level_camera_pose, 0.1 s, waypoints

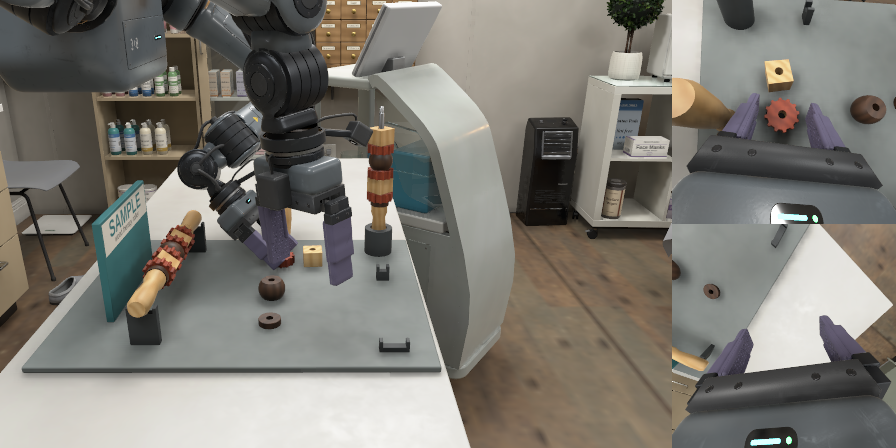R -33 291 635, 9 100 0, 72 -7 -69, 94. L -98 443 1003, 70 69 -18, -25 0 -97, 66. Camera 476, 0 36 93, 100 0 0
R492573409509600500572493431094 L475611501570569482475500403066

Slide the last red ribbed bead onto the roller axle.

L475611501570569482475500403026
